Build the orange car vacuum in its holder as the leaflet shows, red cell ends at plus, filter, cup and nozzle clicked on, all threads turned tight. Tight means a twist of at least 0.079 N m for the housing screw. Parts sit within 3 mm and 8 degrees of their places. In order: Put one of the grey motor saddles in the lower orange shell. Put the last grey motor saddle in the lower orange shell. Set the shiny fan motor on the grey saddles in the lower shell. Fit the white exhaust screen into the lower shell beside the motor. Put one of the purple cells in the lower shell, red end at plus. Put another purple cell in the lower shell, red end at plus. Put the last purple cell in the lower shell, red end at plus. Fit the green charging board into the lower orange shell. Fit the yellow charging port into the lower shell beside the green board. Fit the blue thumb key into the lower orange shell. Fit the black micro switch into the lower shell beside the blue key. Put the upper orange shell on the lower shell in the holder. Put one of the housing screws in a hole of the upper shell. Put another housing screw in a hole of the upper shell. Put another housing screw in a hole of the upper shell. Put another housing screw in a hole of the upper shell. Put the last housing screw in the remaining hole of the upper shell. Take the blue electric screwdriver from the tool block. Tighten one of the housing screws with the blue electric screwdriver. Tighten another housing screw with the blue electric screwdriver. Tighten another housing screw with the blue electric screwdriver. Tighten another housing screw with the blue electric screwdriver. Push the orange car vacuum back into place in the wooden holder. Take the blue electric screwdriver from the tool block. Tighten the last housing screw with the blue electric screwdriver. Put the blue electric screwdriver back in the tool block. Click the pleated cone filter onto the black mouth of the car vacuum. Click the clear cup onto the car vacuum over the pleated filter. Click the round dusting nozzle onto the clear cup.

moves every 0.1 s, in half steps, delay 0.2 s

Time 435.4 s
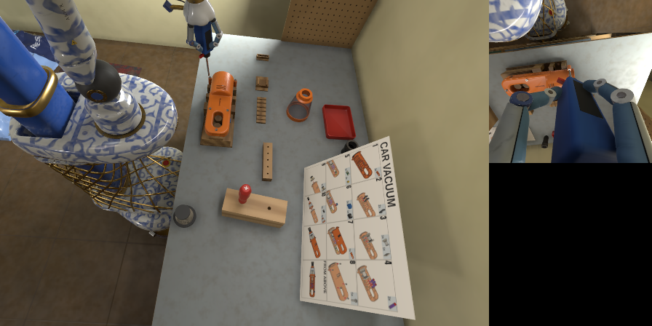C564 R482644427510599502564492577035t500478645i533510646m482509642e414554379

R537474415502544504500t502519490
R540480411502548504500t502519490i447485465
R540484411502550502500t502519490
R540488409502550502500t502518491i447485465
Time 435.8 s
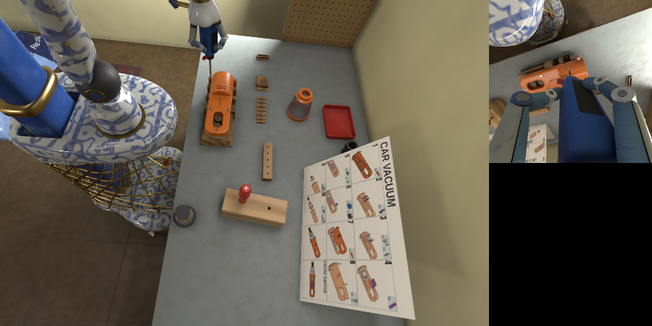C564 R488637414508600501579493560035t500479644i535509646m484512642e412554378

R542492407502550502500t502518491
R542494407502550502500t502518491i446486464m535490476
R540496409502548502500t502518491
R540498409500548502500t502518491m536490476
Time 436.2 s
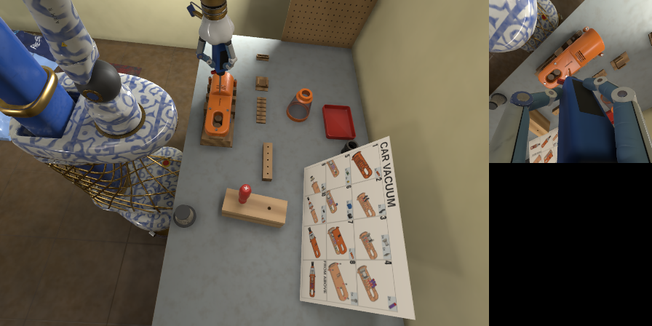C564 R497635395507600501596493527035t500479644i534510646m483511642e415554378

R542498409500550502500t502517491i447485464
R542498409500550502500t502517491
R540498409500548500500t502517491i447485463
R540498409500548500500t502517491
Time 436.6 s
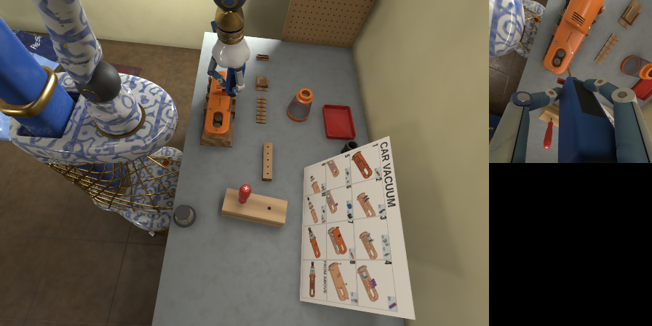C564 R506635375505600500599495490035t500479644i533512646m482511643e423554375

R540498409500550500500t502517491
R540498411500550500500t502516492
R540498411500548500500t502516491
R540500411500548500500t502516491
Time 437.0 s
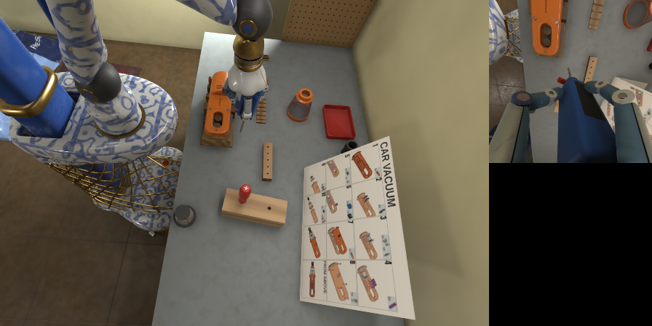C564 R515635355503600500589497454035t500480644i531516647m480509643e434556371

R540504411500548500500t502516491
R542506409498548500500t502516492m541493474
R542512409498548500500t502516492e559538455
R540518411498548500500t502516492
